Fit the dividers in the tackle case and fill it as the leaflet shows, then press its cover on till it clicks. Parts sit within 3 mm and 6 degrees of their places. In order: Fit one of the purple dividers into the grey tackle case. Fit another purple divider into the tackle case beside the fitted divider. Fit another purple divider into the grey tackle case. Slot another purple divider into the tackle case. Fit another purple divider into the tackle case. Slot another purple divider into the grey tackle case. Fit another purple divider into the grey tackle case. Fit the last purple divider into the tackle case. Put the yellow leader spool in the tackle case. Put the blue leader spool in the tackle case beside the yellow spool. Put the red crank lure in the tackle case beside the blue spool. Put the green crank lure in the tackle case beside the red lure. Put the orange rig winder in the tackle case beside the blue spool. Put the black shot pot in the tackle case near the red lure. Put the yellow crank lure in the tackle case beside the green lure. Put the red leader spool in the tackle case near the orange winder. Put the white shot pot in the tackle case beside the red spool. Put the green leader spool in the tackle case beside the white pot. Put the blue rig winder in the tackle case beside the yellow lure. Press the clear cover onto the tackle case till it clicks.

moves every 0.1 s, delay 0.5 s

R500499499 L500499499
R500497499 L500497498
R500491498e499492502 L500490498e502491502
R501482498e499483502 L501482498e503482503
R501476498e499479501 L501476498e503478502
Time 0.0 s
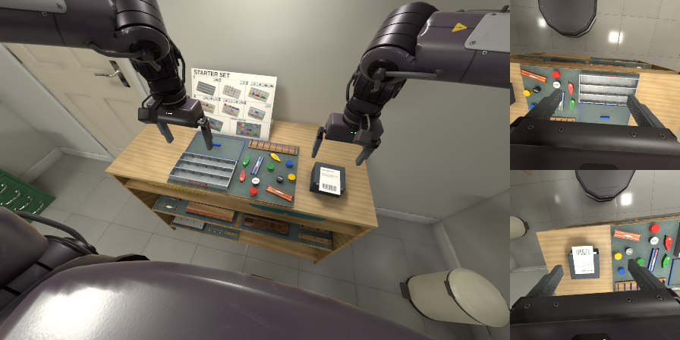C553 R557596330500600500403500523110e598512269 L454589337500600500403500523110e404501282

R501475498e498479501 L500475498e503478501
R500477499e498480502 L500477499e503479502
R500480499e498481502 L500479499e503480503
R500483499e499482502 L501482499e503481504
R500488498e500485503 L501488499e502483505
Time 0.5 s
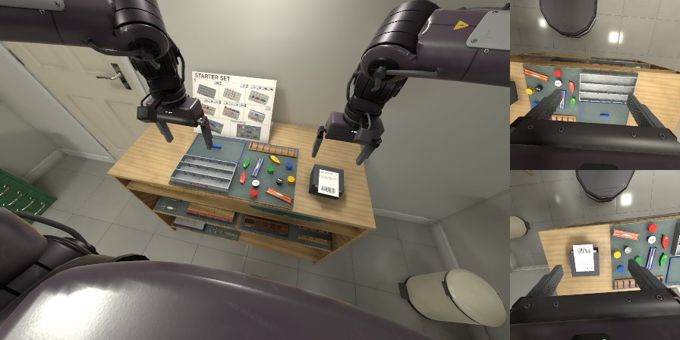C553 R557595330500600500403500523110e598513268 L454588337500600500403500523110e404502282

hold
hold
R501499499
hold
hold
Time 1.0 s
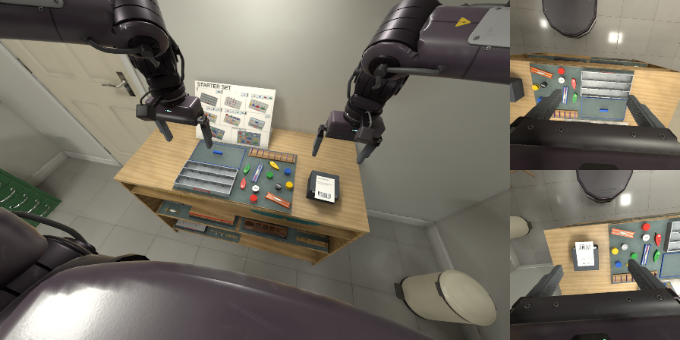C553 R557595330500600500403500523110e597513268 L454588337500600500403500523110e404502282

B502499497
B508496486
B517492470
B527487454
B533483443
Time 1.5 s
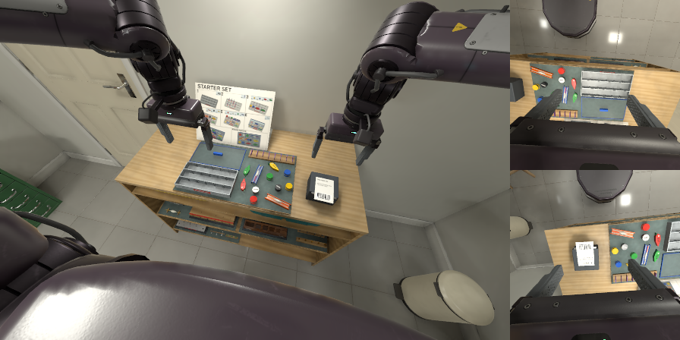C553 R557596330500600500403500523110e598512269 L454589337500600500403500523110e404501282

B537481437
B536482438
B532484444
B526486454
B518491468
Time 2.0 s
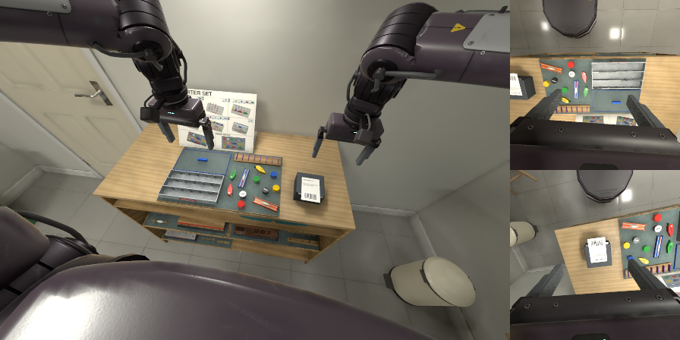C553 R558596331501600500403500523110e597513271 L455589338501600500403501523110e404501280

B508496485
hold
hold
hold
hold
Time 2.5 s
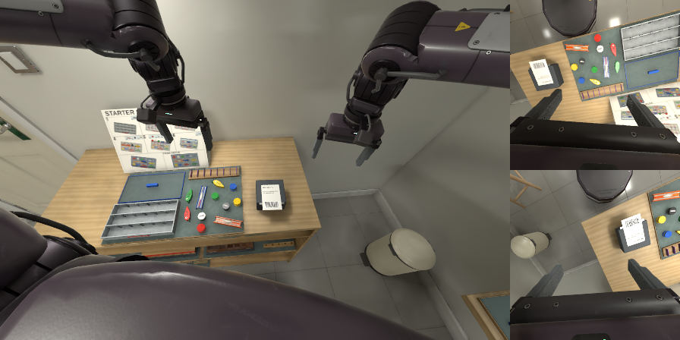C553 R556596329500600500403500523110e595512267 L454589336500600500403500523110e401501278

hold
hold
hold
hold
hold
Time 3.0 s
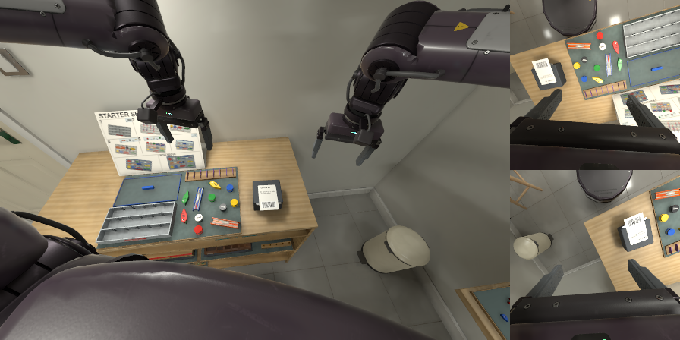C553 R557596330500600500403500523110e599512269 L454589337500600500403500523110e405501282

hold
hold
L498499500500499500500
L494498501501497500500
L489497501502496500500
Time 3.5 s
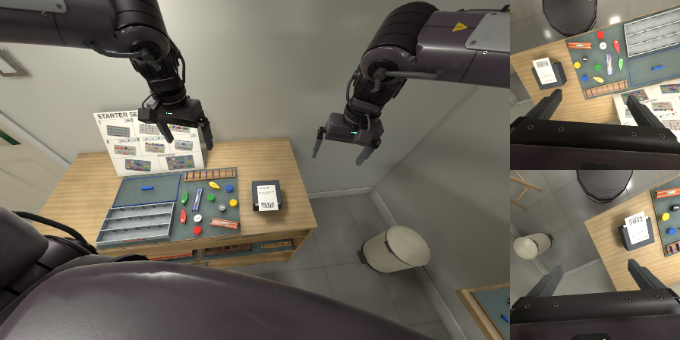C553 R557596330500600500403500523110e598512268 L454589337500600500403500523110e404501282

L485496501502495499500e495500493
L481496502502493499500e494499491
L478496502503492499500e492501490
L476497502503491499500e489503489
L474498501503489499500e488505487
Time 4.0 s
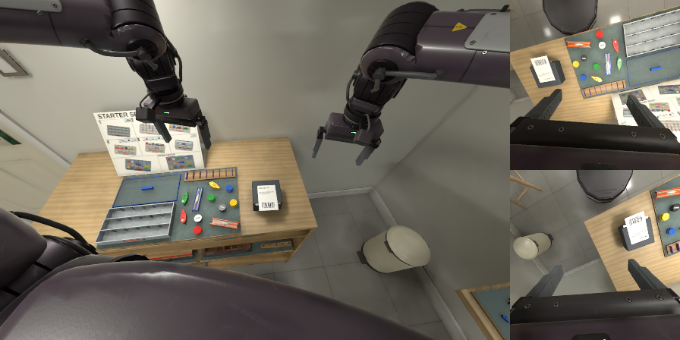C553 R557596330500600500403500523110e597512269 L452589338500600501402500520110e403501281

L472499500503488498500e487506485
L470500498502488497500e485508484
L470502496502488496500e484511484
L472506494502488496500e483514484
L474509493501488496500e483516485
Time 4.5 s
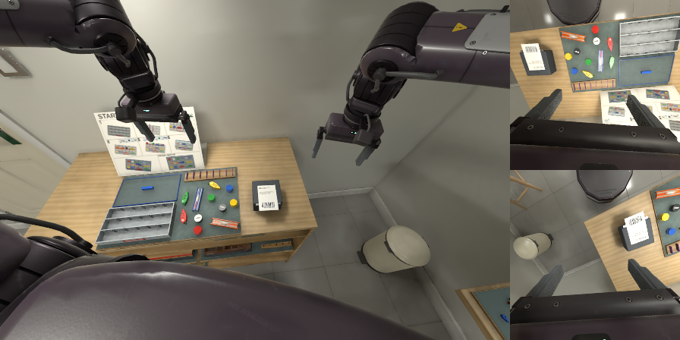C553 R557596330500600500403500523110e598512269 L440587340502600506400502505110e397503275

L478512492501488495500e484518486
L482515491500488494500
L486518490499489493500
L491521490499491493500e485527492
L498524490498492493500e485531495
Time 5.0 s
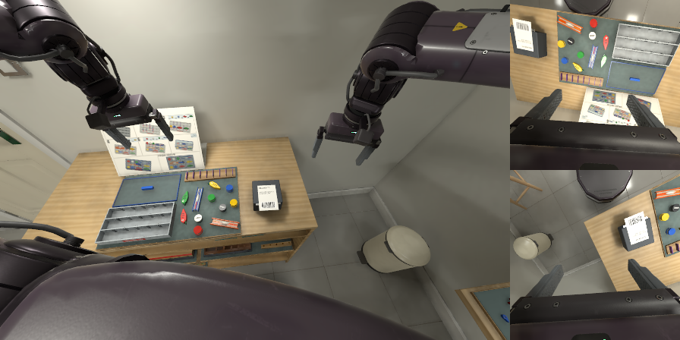C553 R557596330500600500403500523110e598512269 L424589339508599510402510482110e388509264

L505526490497493492500e488532499
L511526491497495493500e490532502
L517526492497497493500e492533507
L522526492496499494500e494533512
L526524493496500495500e496532515
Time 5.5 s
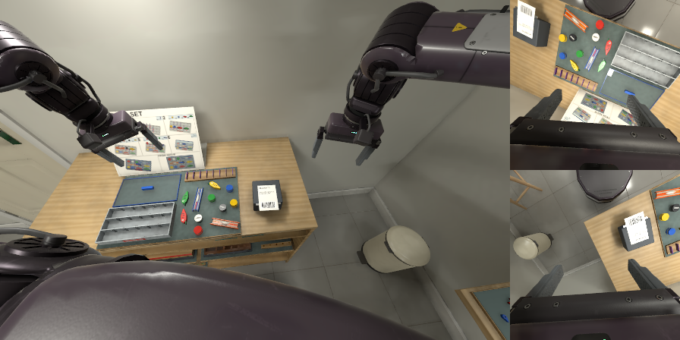C553 R557596330500600500403500523110e598512269 L416600335519597512410522462110e379522256

L529522494497502495500e499531517
L532520494497503496500e502526520
L532518494497504498500e504521524
L531515494497506499500
L530512494498507501500
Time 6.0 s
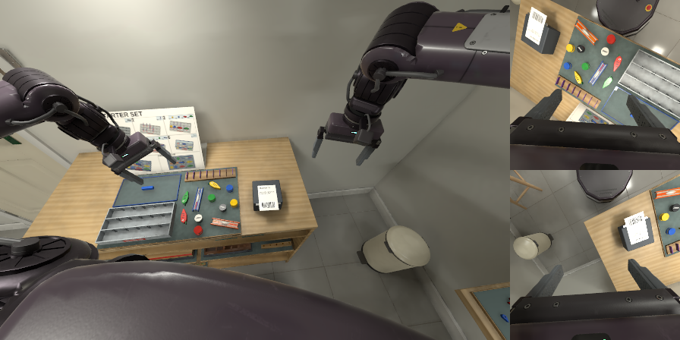C553 R557596330500600500403500523110e598512269 L424615331531595507416531454110e374539257

Re498501502 L528511494499507502500e509511526
L525509495499507503500e509505527
L522508496500507505500e511501528
L517507496501507506500e511499525
L513505496501507506500e511496522
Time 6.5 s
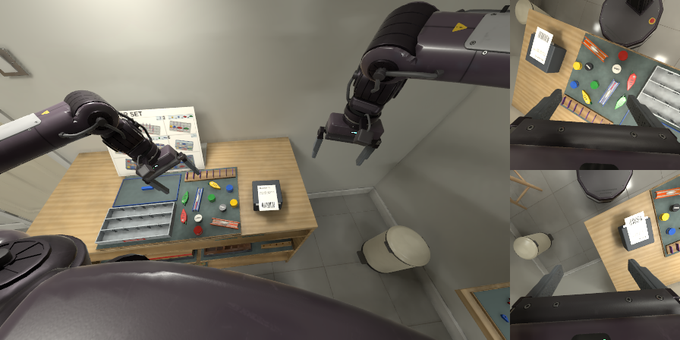C553 R557596330500600500403500523110e598512269 L441626328536593498414532460110e374552267

L509503498501507507500e512493522
L505503499502506507500e511491519
Re498500501 L502502500503505507500e511489517
L500501500502504507500
L498500501502504507500e511489514
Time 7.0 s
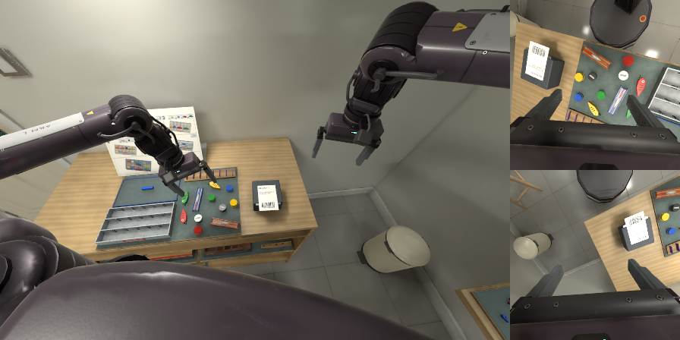C553 R557596330500600500403500523110e598512269 L453631327528596494407525471110e379554280

L496499502503503507500
L496498503503502507500e509489511
L496498501502502506500e509488510
L496498502502502505500e506489507
L496499501502502504500e505491505
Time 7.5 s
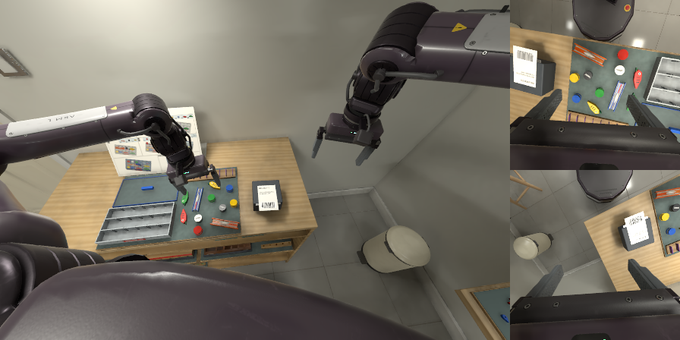C553 R557596330500600500403500523110e598512269 L454632327514599495402513482110e385550289

L497498500501501503500
L498498500
hold
hold
hold
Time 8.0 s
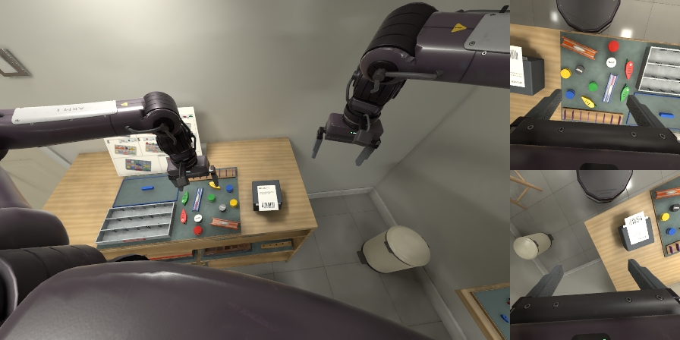C553 R557596330500600500403500523110e598512269 L451632329502600499401502487110e388544293

hold
hold
L502498497
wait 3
L497501502501500501500
L493503505
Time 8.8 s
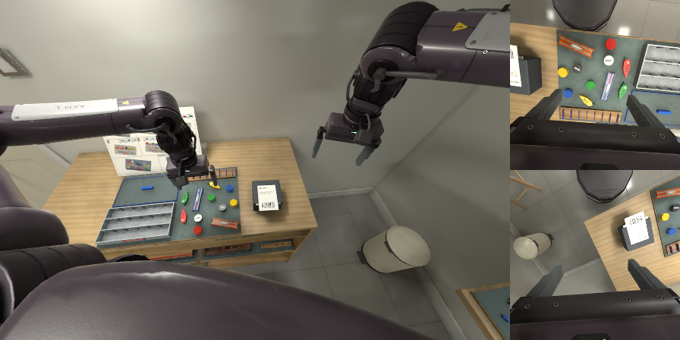C553 R557596330500600500403500523110e598512268 L450631329500600499401500487110e389542294

L486505511
L479506517
L472508523500501500500
L465510529
L460511534e500502501
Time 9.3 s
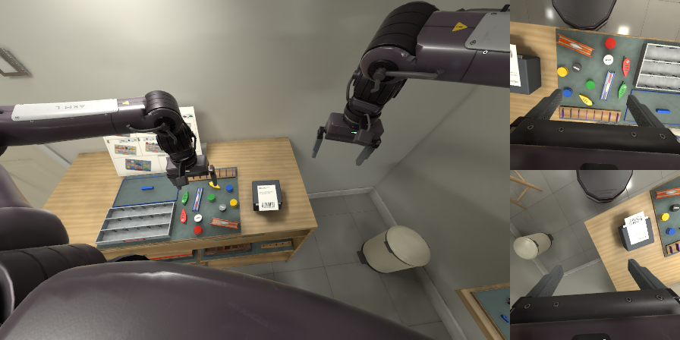C553 R557596330500600500403500523110e598512269 L450632330500600500401500487110e389542294

L458511536e504498505
L460511534
L464509531501501501500
L470508525
L477507519
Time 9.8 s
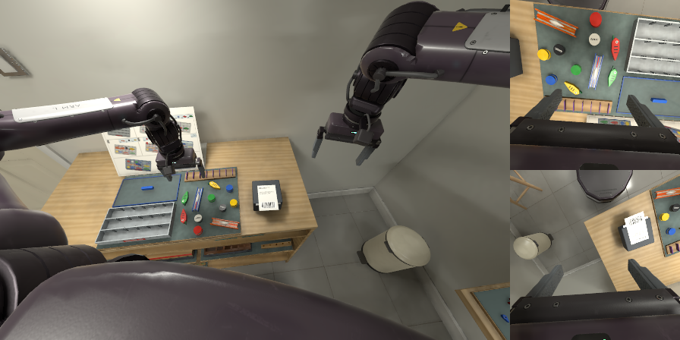C553 R557596330500600500403500523110e598512269 L434637343500600500401500488110e387545292

L484505512
L492502507501500500500
L497500502
hold
hold
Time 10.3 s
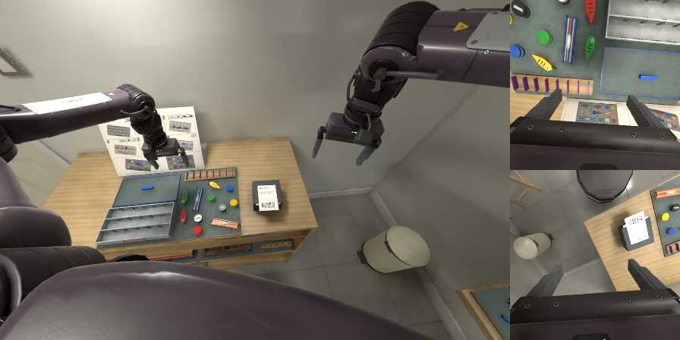C553 R557596330500600500403500523110e598512268 L414643360500600500401500489110e390545295

L503506500500500500460
L506514502500500500460
L510523505500500500460
L512529507
L513531507500500500460
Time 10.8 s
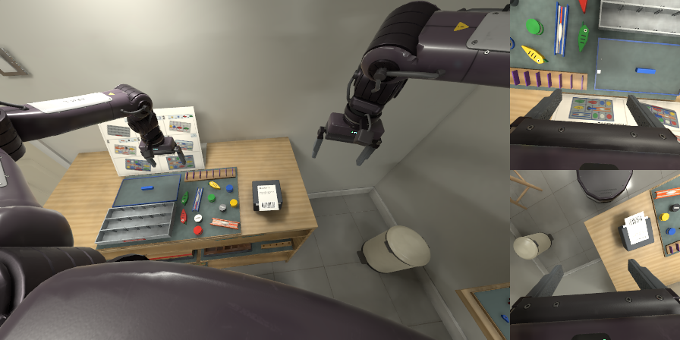C553 R557596330500600500403500523110e598512268 L410644364500600500401500489110e391546297

L512530507500500500460
L510524505501500500460
L508515503501500500464
L504506501
L501501499
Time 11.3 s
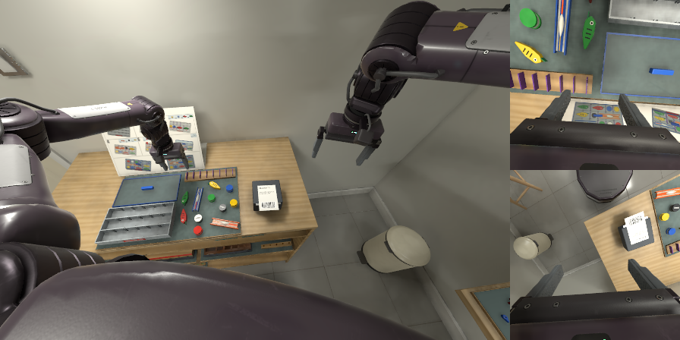C553 R557596330500600500403500523110e598512268 L415656367500600500401500489074e396550302

hold
hold
L501503498
L501508498
L501510498
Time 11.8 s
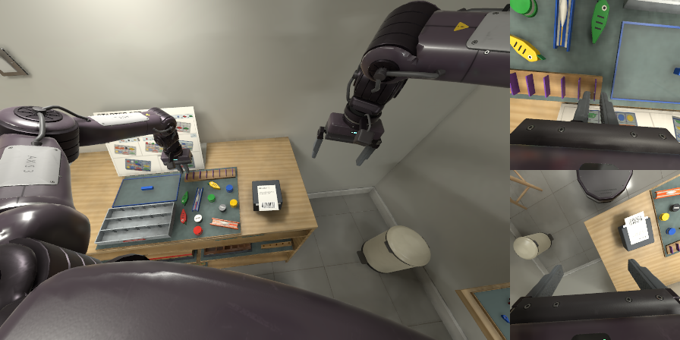C553 R557596330500600500403500523110e598512268 L418666369500600500401500489016e403556307

L501509499
L500510498
L501509498500500500484
L501505498
hold
hold
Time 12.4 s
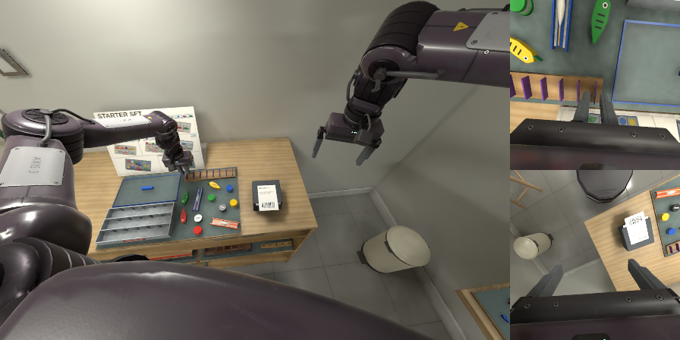C553 R557596330500600500403500523110e598512268 L419669369500600500401500489016e403558308

hold
hold
L501497499
L500493499
L500487498
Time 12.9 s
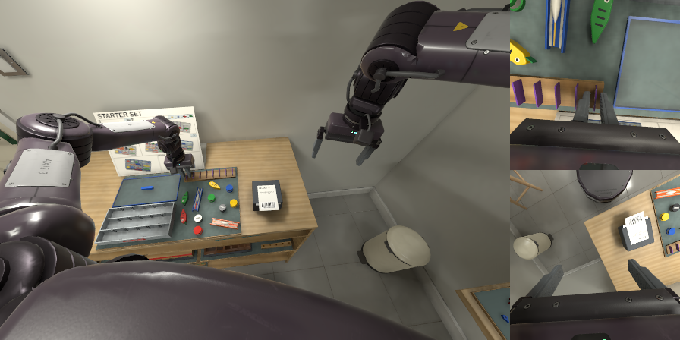C553 R557596330500600500403500523110e598512268 L419674369500600500401500489016e405560308

L498480496
L494476493
L487478487
L481483482
L473491476
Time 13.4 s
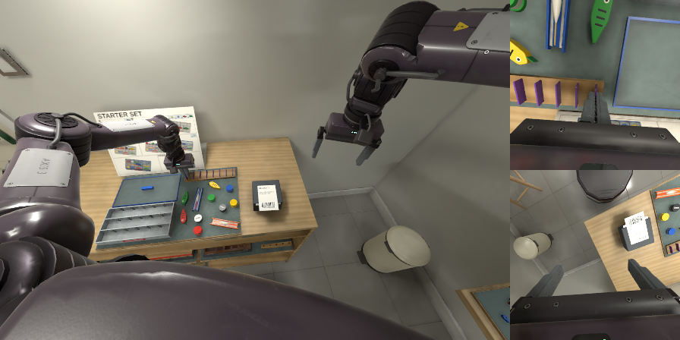C553 R557596330500600500403500523110e598512268 L418672369500600500401500489001e405560308

L467497471
L462499466
L459499463
L458499463
L458499463
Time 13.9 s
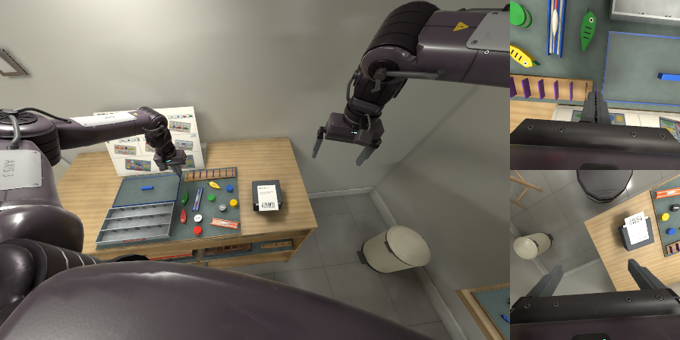C553 R557596330500600500403500523110e598512268 L413662364500600500401500489001e395554302

L458500463
L459501464
L461503466
L464504468
L471504474
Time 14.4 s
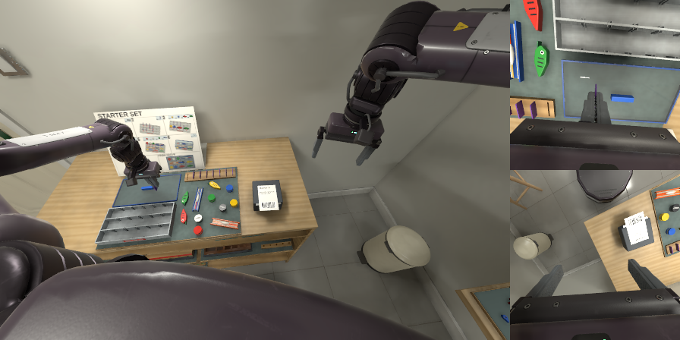C553 R557596330500600500403500523110e598512268 L391661346500600500401500489001e381554283

L478505480
L486504486
L492502491
hold
L499499498
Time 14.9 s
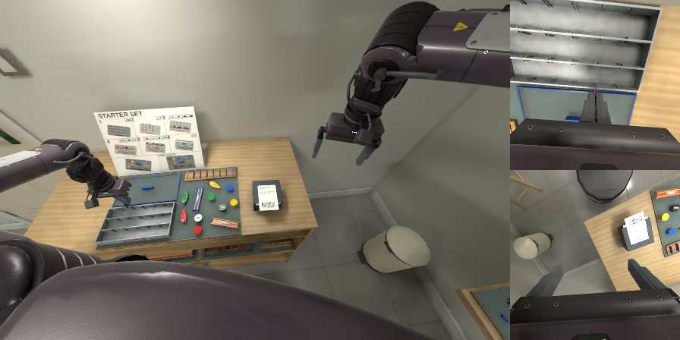C553 R557596330500600500403500523110e598512269 L369663328500600500401500489001e374555264

hold
hold
L501500499
L501503499
L501505499
